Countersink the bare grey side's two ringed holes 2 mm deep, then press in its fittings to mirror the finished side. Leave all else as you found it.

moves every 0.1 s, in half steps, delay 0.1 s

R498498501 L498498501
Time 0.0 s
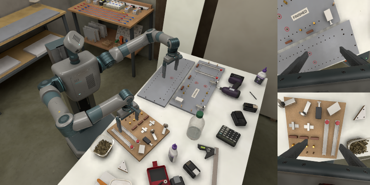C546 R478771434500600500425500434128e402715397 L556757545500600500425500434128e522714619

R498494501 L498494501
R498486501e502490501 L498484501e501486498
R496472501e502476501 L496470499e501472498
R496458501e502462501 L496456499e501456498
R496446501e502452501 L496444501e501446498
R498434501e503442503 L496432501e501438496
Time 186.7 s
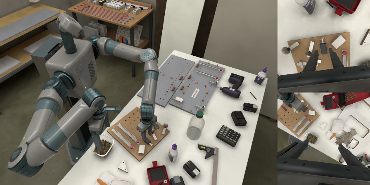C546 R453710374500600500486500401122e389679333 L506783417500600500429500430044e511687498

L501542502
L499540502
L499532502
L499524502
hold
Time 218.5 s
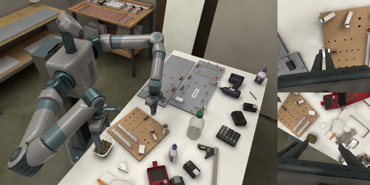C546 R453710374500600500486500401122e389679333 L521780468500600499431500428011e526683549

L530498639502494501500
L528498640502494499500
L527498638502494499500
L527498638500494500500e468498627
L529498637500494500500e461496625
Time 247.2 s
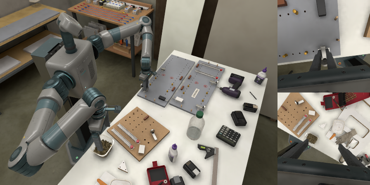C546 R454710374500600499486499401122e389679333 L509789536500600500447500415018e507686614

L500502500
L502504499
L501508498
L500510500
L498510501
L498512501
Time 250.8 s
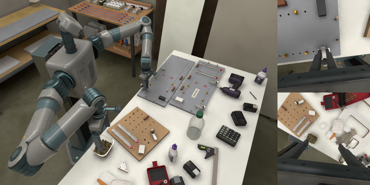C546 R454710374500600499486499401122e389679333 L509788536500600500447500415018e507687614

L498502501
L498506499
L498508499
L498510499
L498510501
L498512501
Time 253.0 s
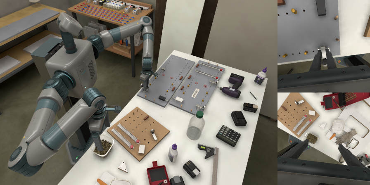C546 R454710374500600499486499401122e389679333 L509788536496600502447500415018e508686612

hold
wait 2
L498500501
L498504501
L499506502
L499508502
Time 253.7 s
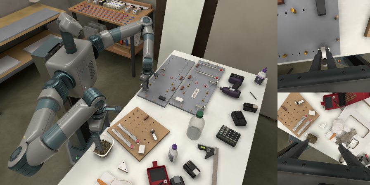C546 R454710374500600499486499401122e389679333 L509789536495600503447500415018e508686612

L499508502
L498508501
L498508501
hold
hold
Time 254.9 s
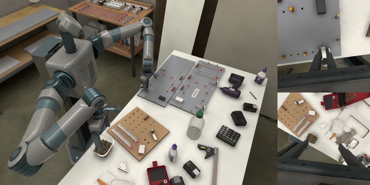C546 R453710374500600500486500401122e389679333 L508792536495600503447500415018e509688611

L497524503
L497528505
L497532505
L497536505
L495540505
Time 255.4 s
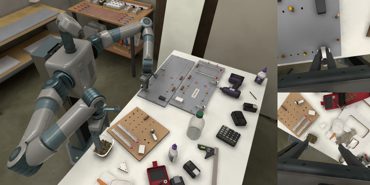C546 R453710374500600500486500401122e389679333 L508792536495600503447500415018e509688611

hold
hold
hold
L497530505
L497522505
L499514502
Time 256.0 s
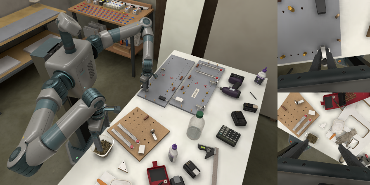C546 R453710374500600500486500401122e390679333 L508792536495600503447500415018e509688611

L499508502
L499502502
L500498500
L500496500e502490499
L500494500
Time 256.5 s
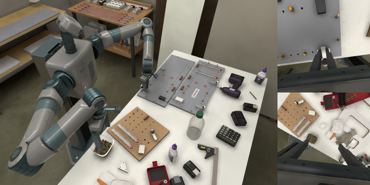C546 R454710374500600500486500401122e389679333 L508792536495600503447500415018e509688611

hold
hold
hold
L498494501499500498514
hold
hold
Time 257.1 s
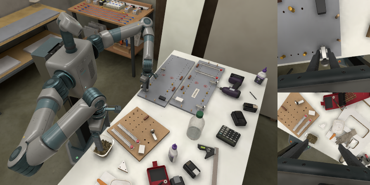C546 R454710374500600499486499401122e389679333 L509791536496600503447500415032e509687611

hold
hold
L499500502
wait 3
L498492501
L498482501
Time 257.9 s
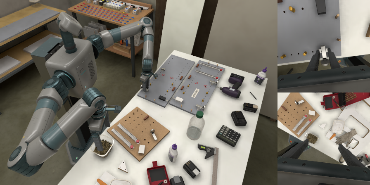C546 R454710374500600500486499401122e389679333 L508791536496600503447500415032e509687611

L498466501
L498448501
L500428494498502501500
L502414483498504501500
L503402466500508500500e507444479
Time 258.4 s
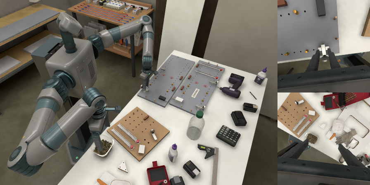C546 R454710374500600499486499401122e389679333 L509783536496600503447500415032e507683613

L505398449500514500500e516438460
L506404430500516500500e526436437
L509418412500518500500
L510442394499520498500
L511464379499520498500
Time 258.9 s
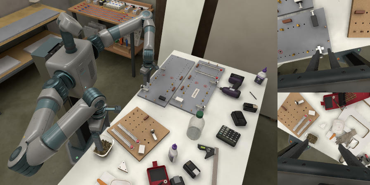C546 R454710374500600499486499401122e389679333 L510764525497600503439500421032e511671604

L510482369498520499500e547480369
L511492364498520499500
L512496362498520499500
L512498360498520499500
L512498360498520499500e522508359
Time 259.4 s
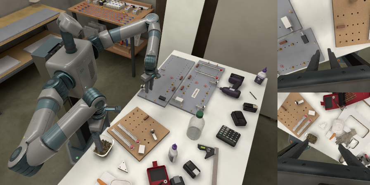C546 R454710374500600499486499401122e389679333 L513759494498600503427500432032e521667570

L512500360498518499500e515510363
L512500360498518499500e507510365
L512498362496520499500e499514368
L512498362496520499500
L510500362495520497500
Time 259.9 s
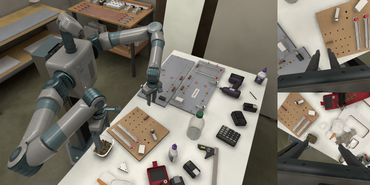C546 R453710374500600499486499401122e389679333 L516759467498600503419500442032e523668547

L511508366497520497500
L511520373497520497500e477534378
L510542385498518499500
L510562400497518497500
L507580419497516497500
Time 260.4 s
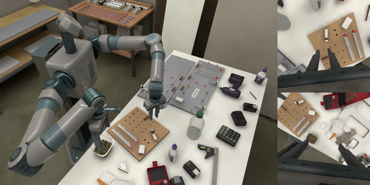C546 R453710374500600499486499401122e389679333 L518762438499600502411500454032e519674520

L507584436497516497500
L505576457498512499500
L504560476498508499500
L504536491e493526481
hold
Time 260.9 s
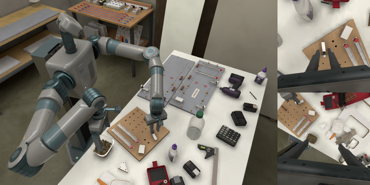C546 R454710374500600500486500401122e389679333 L520779424499600501407500464032e515689506

L500502500
hold
L499498502
hold
hold
hold
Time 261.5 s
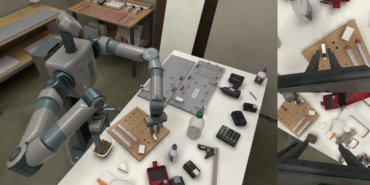C546 R453710374500600500486500401122e389678333 L520780424500600500407500464032e515688505

L500496506
hold
hold
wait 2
L499510502
L498524501500502500500
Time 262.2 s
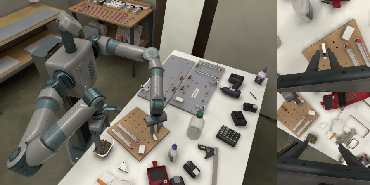C546 R453710374500600500486500401122e389678333 L520780424500600500407500464032e515688506

L498538501
L498542501
L501542502500502500500
L501540502
L499534502
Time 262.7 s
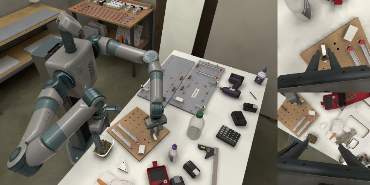C546 R453710374500600500486500401122e389678333 L520788424500600501406500465032e514695505

L499524502
hold
L499506502
L499500502
hold
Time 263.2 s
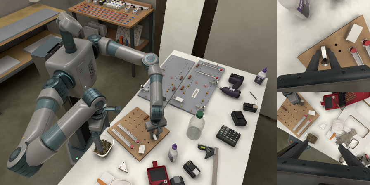C546 R453710374500600500486500401122e389678333 L520793424500600501406500465032e514697504

hold
L499498502498500499468
hold
hold
L499498502500500500500
hold
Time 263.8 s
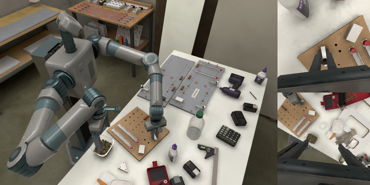C546 R453710374500600500486500401122e389678333 L520793424500600500406500466018e514697505

hold
hold
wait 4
L499490502
L499482502
L499464502e500474500
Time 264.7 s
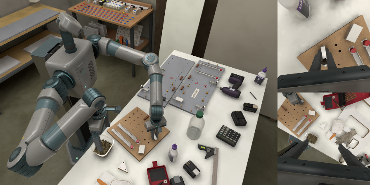C546 R454710374500600500486500401122e389678333 L520792424500600500406500466018e514697505

L499450504
L499434511
L502428522500498500500
L506434546500494500500
L511446572501492502500
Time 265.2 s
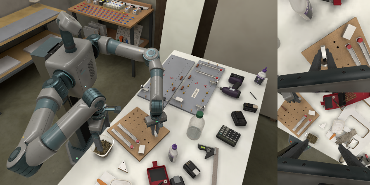C546 R453710374500600500486500401122e389678333 L520781426501600500406500465018e516690507

L515464602501490502500e532466589
L519478621501488502500e533468607
L520490634501486502500e531474620
L521494637501486502500
L522498641502486499500
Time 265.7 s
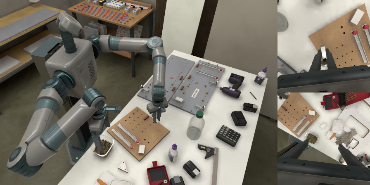C546 R454710374500600500486500401122e389679333 L525775451500600499410500456018e524681533

L522498641502486499500
L522498641502486499500e507490626
L521498639501486502500e501490624
L521498639501486502500e493490628
L521498639501486502500e487496628
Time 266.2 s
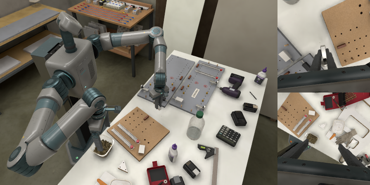C546 R454710374500600500486500401122e389678333 L529775477500600500414500448018e525679555

L521498639502486499500e481498628
L522498641502486499500e475498621
L522498641502486499500e468502625
L521498639500486500500e461500623
L522498641500486500500e455504618
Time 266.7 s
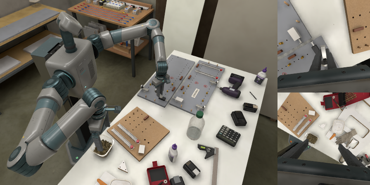C546 R453710374500600500486500401122e389679333 L534775507500600500420500440018e521678583

L521498639500486500500e451504611
L521498639502486501500e448508605
L521498639502486501500e444510600
L521498639502486499500e438510600
L521500639500486500500e435510595
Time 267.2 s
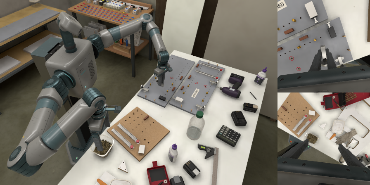C546 R454710374500600500486500401122e389679333 L540775539500600500428500431018e507679613

L521500639500486500500
L523498639500486500500
L523498639502486499500
L521498639502486499500e437514565
L521498637502486499500e439514558
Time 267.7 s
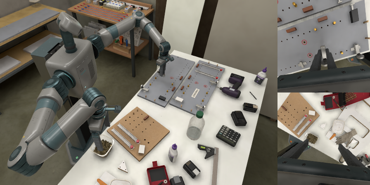C546 R454710374500600500486500401122e389679333 L544775566500600499434499424018e495682628

L521500637502486499500e443514551
L520512634502486499500e448516543
L520524625502486499500e461518531
L517538607502486499500e471518522
L513548588502488499500e483516513
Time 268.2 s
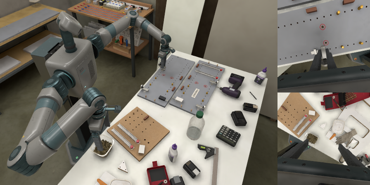C546 R454710374500600499486499401122e389679333 L549779596499600500443499418018e481686640

L508550560
L504544538501494498500
L501526520
L500512508
L501500502500500500500
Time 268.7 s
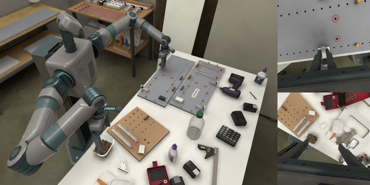C546 R454710374500600499486499401122e389679333 L551787605500600500447500415018e480689641

hold
L498498499
hold
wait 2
L497496497
hold
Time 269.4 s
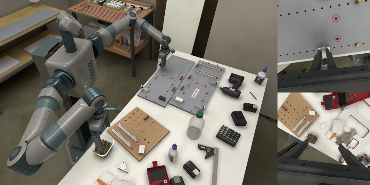C546 R454710374500600499486499401122e389679333 L551788605500600500447500415018e480689641

hold
hold
L498504499
L498508499
L498512499
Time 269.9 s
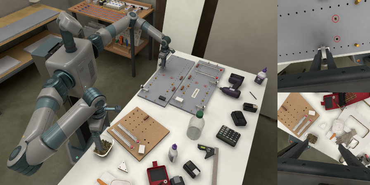C546 R454710374500600499486499401122e389679333 L551788604500600500447500415018e480689641

L498510501
L498508501
L498506501
L498506499
L498506499
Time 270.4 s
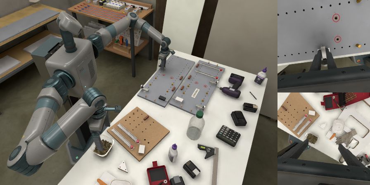C546 R454710374500600499486499401122e389679333 L551790604500600500447500415018e481689640

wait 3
L498498501
hold
hold
L498502499
L498508499
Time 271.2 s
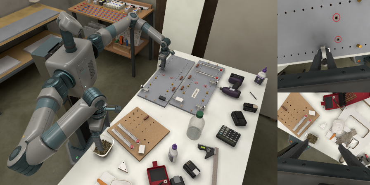C546 R454710374500600499486499401122e389679333 L551791604500600500447500415018e481690640

L498512501
L496516501
L497520503
L497526503
L497530503
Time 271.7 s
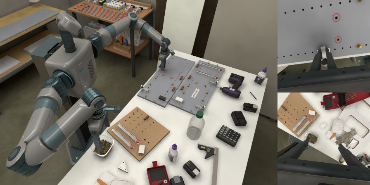C546 R453710374500600500486500401122e389678333 L551792604500600500447500415018e482690640

L495534504
L495540504
L495544504
L495546504
hold
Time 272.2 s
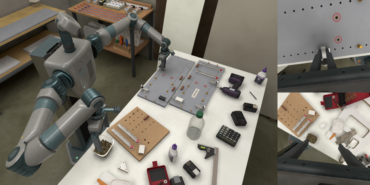C546 R453710373500600500486500401122e389679333 L551792604500600501447500415018e483690639

hold
L495534504
L497522503
L496514501
L496508501
L498502499
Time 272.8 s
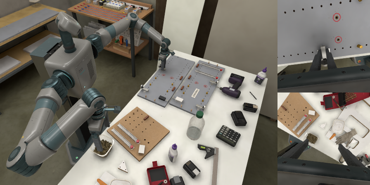C546 R453710374500600500486500401122e389679333 L551792604500600501447501415018e482690639

L498500499
L498496499
L498494499
hold
hold
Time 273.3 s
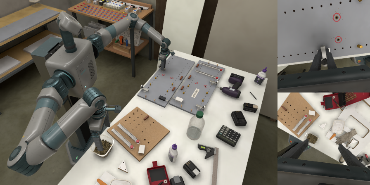C546 R454710374500600499486499401122e389679333 L551792604500600501447500415018e481690640

L498494499498500501514
hold
hold
hold
hold
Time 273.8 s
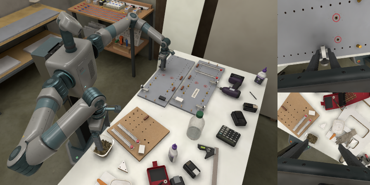C546 R453710374500600499486499401122e389678333 L551792604500600500447500415032e481690640

hold
L498492501500500500506
L498482501
L498462499
L498446499500502500500
L494426493500510500500
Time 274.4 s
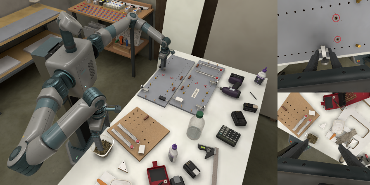C546 R454710374500600499486499401122e389679333 L551788604500600500447500415038e480689641

L489412484500520500500
L485396469500534500500
L478390458502548499500
L472390443500562500500e499472498
L466398428500572500500
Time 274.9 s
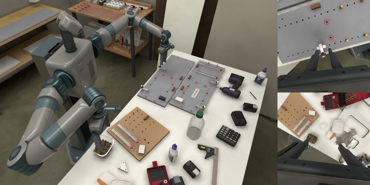C546 R454710374500600499486499401122e389679333 L549771600500600500433500426038e477687643

L460420413500576500500
L452442399500576500500
L446468386501576502500
L444484376501578502500e546474465
L440494371501578502500e554472456
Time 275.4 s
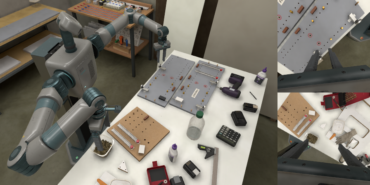C546 R454710374500600499486499401122e389679333 L541755581501600500404501471038e480682641

L440498369500578500500e561474448
L438498370498576501500e564472439
L440498369498576501500
L438500370499576502500
L440498369498576501500
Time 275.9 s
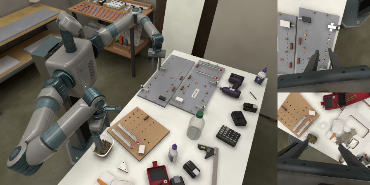C546 R454710374500600499486499401122e389679333 L527754551501600501406500533038e495675626

L440500369498576501500e577478400
L440498369498576501500e575474388
L440498369499578502500e573476381
L440498369498578501500e569480371
L440498369498576501500e563484367
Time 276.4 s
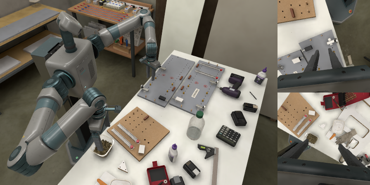C546 R454710374500600499486499401122e389679333 L516754526500600501434500575038e508670608

L438500372498576501500e557490358
L438500372498576501500e549494354
L440498371498576501500e541494352
L440498371498578501500e532496350
L440498371498576501500e523502349
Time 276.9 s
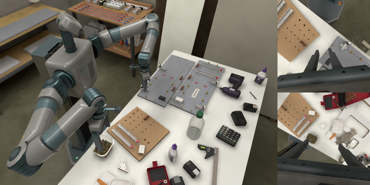C546 R454710374500600499486499401122e389678333 L503754495500600501491499600038e522667572

L441498373498576501500e514504353
L443498381498572501500e505506360
L451500395498562501500e501510382
L458498416498550501500e497510405
L474500449498532501500e496508439
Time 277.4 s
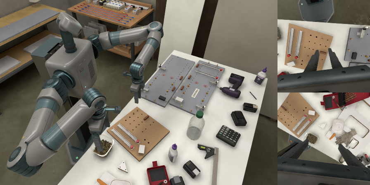C546 R453710373500600500486500401122e389678333 L492754471500600501538499592038e523667547

L485498477
hold
hold
hold
hold
